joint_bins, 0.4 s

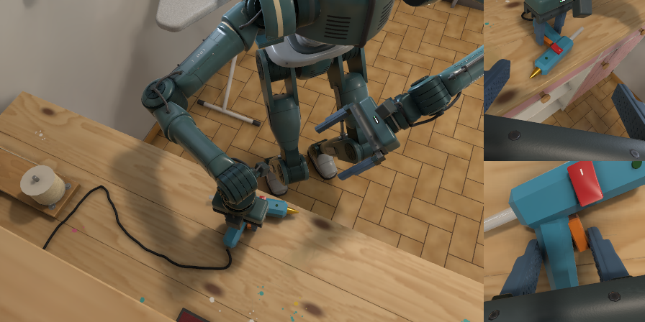R joints 53 67 -44 94 -103 102 -120, 450 -423 22, -1 1 -100, 65 76 1, 49. L joints 106 9 -103 90 134 -25 148, 420 -207 171, -3 -85 -53, -100 3 0, 110. Torso joints 329. Camera 760 -492 879, -47 12 -87, 33 94 -4

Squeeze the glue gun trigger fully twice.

128 127 128 127 128 128 128 147 128 128 128 128 128 128 128 255 128
